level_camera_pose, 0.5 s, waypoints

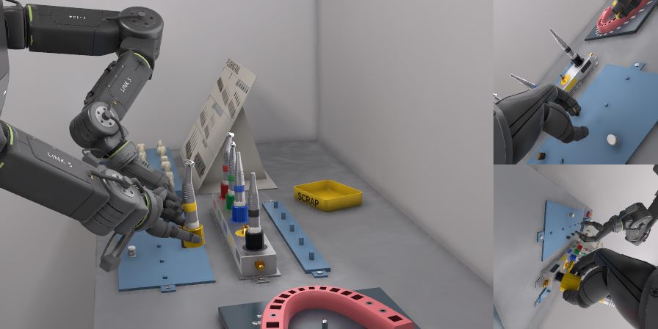R -99 406 1172, 80 50 32, -37 -1 93, 26, tips 13 20 104, 20 58 106, 5 58 105, -8 36 47, -19 35 42. L -184 453 1387, 0 100 0, -100 0 6, 28, tips 12 -19 105, 18 -59 105, 3 -60 105, -11 -60 102, -23 -62 92. Base. Camera 514, -1 25 97, 100 3 0
R475602543580550532463499593026t500500500i500500500m500500500r500500500l500500500 L454613597500600500400500506028t500500500i500500500m500500500r500500500l500500500 B500500500

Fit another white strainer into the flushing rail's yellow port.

R475602543580550532463499593011t502522493i498488496m500490496 L444614592500600501400500506028r500501500l500501500
